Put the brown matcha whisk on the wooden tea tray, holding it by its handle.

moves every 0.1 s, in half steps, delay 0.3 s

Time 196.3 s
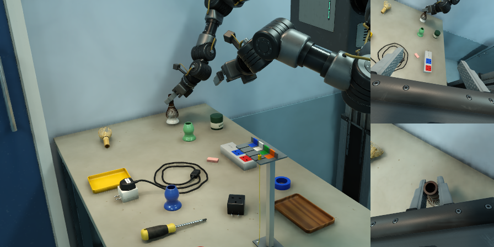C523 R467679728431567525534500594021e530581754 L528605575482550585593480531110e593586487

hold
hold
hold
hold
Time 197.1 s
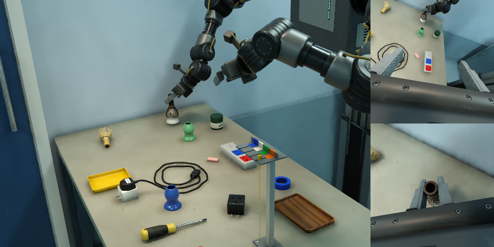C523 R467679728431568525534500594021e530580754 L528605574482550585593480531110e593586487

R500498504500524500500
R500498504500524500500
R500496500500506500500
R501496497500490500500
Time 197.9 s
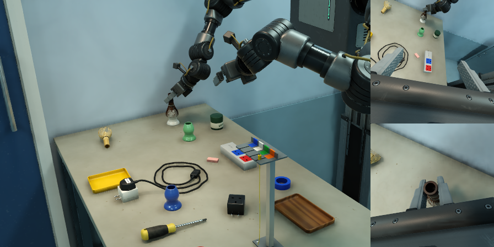C523 R467678728431568526536500593021e530580755 L528605574482550585593480531110e593586487

R500500500
hold
hold
hold
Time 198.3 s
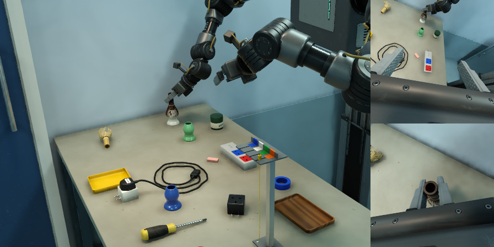C523 R467678728430567525534500594021e530580755 L528605574482550585593480531110e593586487

hold
hold
R500486500
R502468499
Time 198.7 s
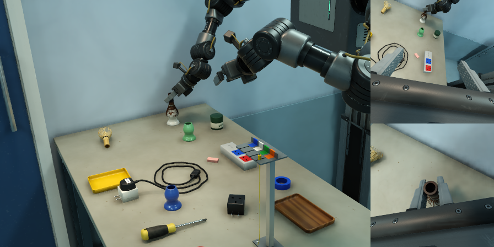C523 R467678728430567525534500594021e530579755 L528605575482550585593480531110e593586487

R502436496500496500500
R506418484500492500500
R520432449500486500500e506468517
R537464413500478500500e489486493
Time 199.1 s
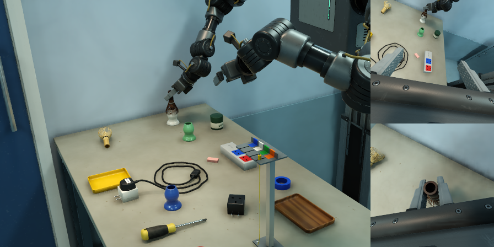C523 R467672728430567524533500594021e532576758 L528605574482550585593480531110e593586487

R545486388500472500500e478502476
R546492383500470500500e475508471
R549494383500468500500e474514467
R553494386500468500500e476520466
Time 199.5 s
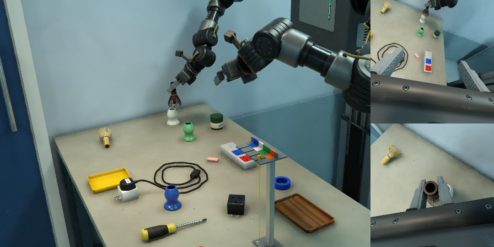C523 R473662713428568515520500598021e531572758 L528604574482550585593480531110e593586487

R554494387500468500500e480530465
R555492385498468501500e484540463
R553492386498468501500e485548457
R553494386498468501500e489558453
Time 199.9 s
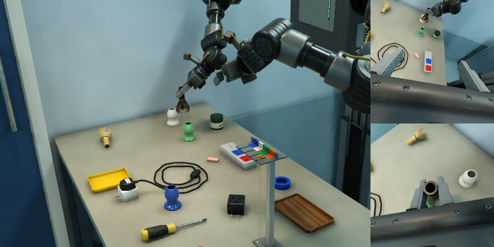C523 R482661690427568500499500600021e526576752 L528605574482550585593480531110e593586487

R553494386499466503500e488562444
R554494387499466503500e491568437
R556494386499468503500
R557496388498468501500e491558425
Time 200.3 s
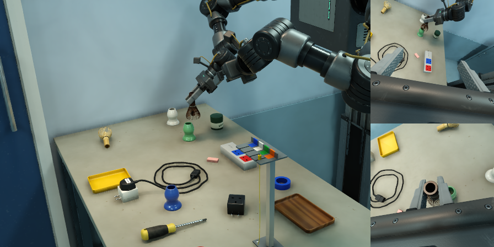C523 R493660668428568483477500597021e523587743 L528605574482550585593480531110e593586487

R559496387500468500500e497554428
R560496389500468500500e495542429
R562498389500468500500
R563500391500468500500
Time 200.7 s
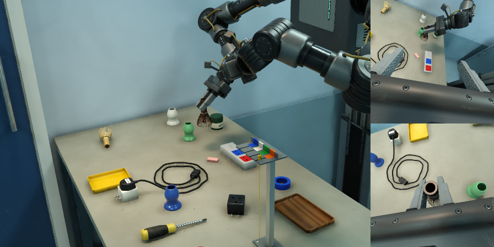C523 R504659645434568468457500590021e521599729 L528605574482550585593480531110e593586487

R566500392500468500500
R566500394500468500500
R567502393499466498500
R568502395499466498500
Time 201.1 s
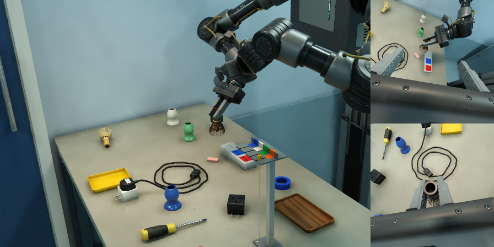C523 R515659623442568455438500579021e519604714 L528605574482550585593480531110e593586487

R571504398499468498500
R569506397499468498500
R569508397500468500500
R569510397500468500500
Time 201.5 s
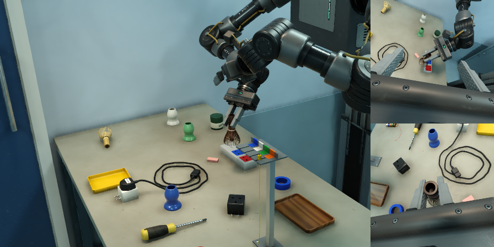C523 R528660602453567443422500563021e522611702 L528605574482550585593480531110e593586487

R571510398500468500500
R571512398500468500500
R572516400500468500500
R572520400501468497500e532510413
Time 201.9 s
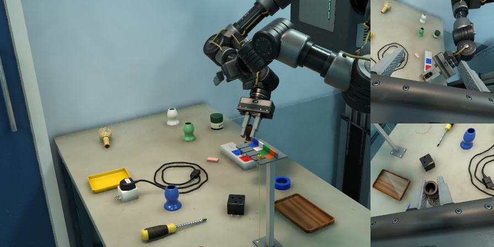C523 R541662580467567434411500545021e526616686 L528605574482550585593480531110e593586487

R569524404501468497500e535506416
R569528404500468500500e538502414
R568538409500468500500
R565546416500468500500
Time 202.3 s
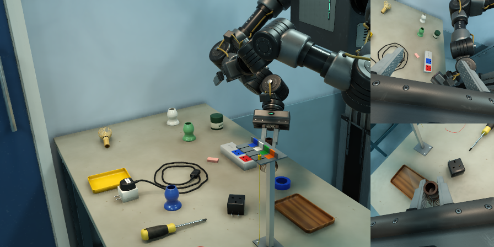C523 R554666560482568428403500524021e531618668 L528605574482550585593480531110e593586487

R549552436500474500500
R535552454498478501500
R521548477498484501500
R509538492500488500500
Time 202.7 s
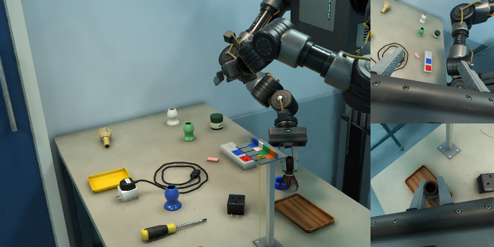C523 R566674543497568426400500504021e539617652 L528605574482550585593480531110e593586487

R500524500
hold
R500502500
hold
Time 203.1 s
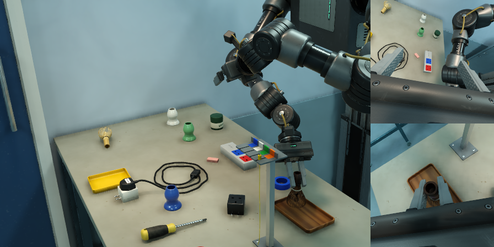C523 R569682539504568426400500495021e543618648 L528605574482550585593480531110e593586487

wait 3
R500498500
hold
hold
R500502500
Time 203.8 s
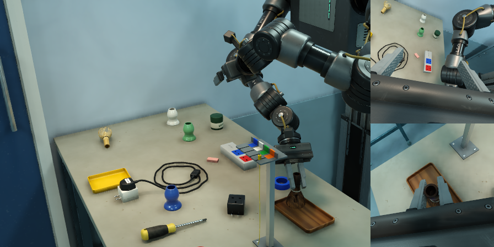C523 R569682539504568426400500495021e543618648 L528605574482550585593480531110e593586487

R498506501
R498510501
R500510500
R500512500
R501512502
R501510502
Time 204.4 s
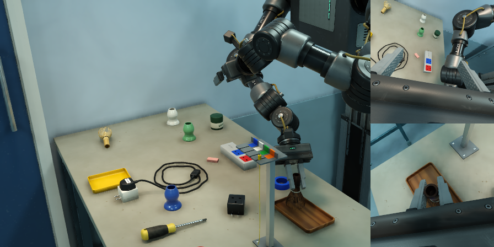C523 R569684539504568426400500495021e544618648 L528605574482550585593480531110e593586487

R500506500
R500504500
R500504500
R500504500
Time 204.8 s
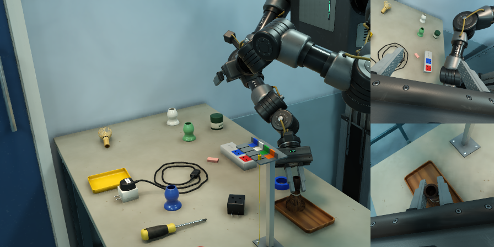C523 R569686539504568426400500495021e545619647 L528605574482550585593480531110e593586487

R500504500
R500504500
R500506500
R500500500
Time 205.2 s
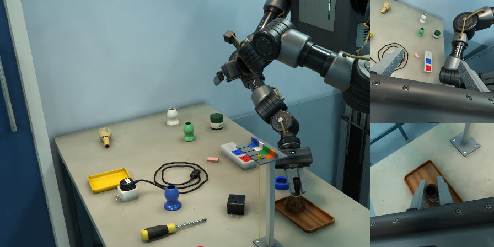C523 R569687539504568426400500495021e545619647 L528605574482550585593480531110e593586487

hold
hold
hold
hold
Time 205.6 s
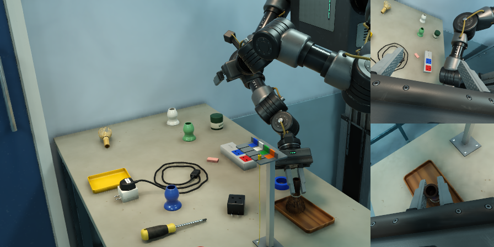C523 R569687539504568426400500495021e545619647 L528605574482550585593480531110e593586487

hold
R499500503500500500521
hold
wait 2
R499494503500500500503
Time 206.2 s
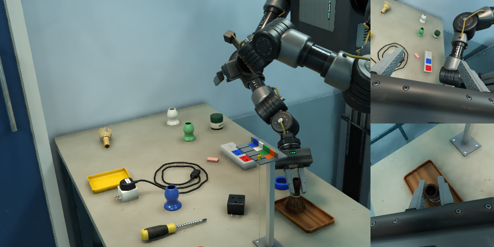C523 R569687539504568426400500495038e545619648 L528605574482550585593480531110e593586487

R500486512
R499470524500500500511
R496448543
R494430558500500500512
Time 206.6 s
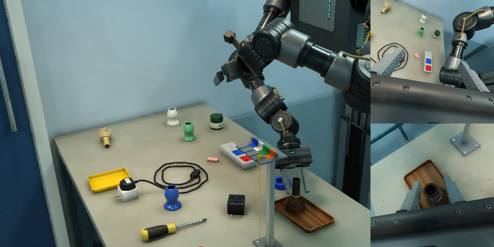C523 R569686540504568426400500495045e544619648 L528605574482550585593480531110e593586487

R494414565
R497410566
R495412560
R496422550
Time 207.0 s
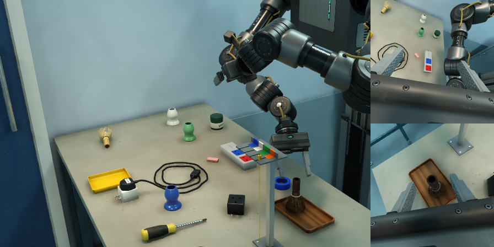C523 R568673550503568426400500495068e534616658 L528605574482550585593480531110e593586487

R498444534
R500466522
R499484510
hold
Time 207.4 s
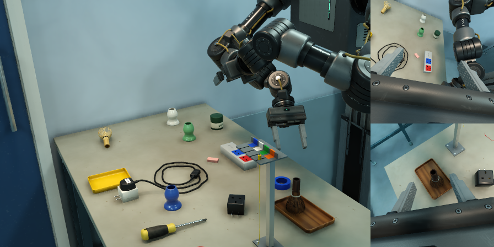C523 R568657561503567426400500495068e526611665 L528605574482550585593480531110e593586487

hold
hold
hold
hold
